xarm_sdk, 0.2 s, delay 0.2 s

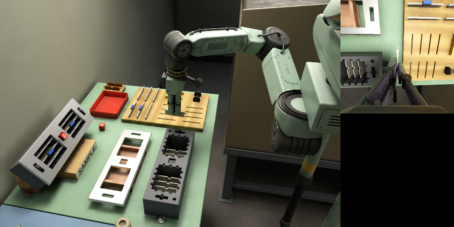R 595 -146 95, 6 -5 -100, 0 -100 5, 2. Base. Camera 428 666 706, 18 -78 -61, -98 -21 -2
arm.set_servo_cartesian([595.2, -146.5, 95.3, 177.3, -3.4, 0.0])
arm.set_gripper_position(15)
base.move(0.0, 0.0, 0.0)

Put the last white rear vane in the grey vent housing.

arm.set_servo_cartesian([569.1, -59.6, 93.1, 176.4, -5.0, 0.1])
arm.set_gripper_position(0)
base.move(-0.1, 0.0, 0.0)
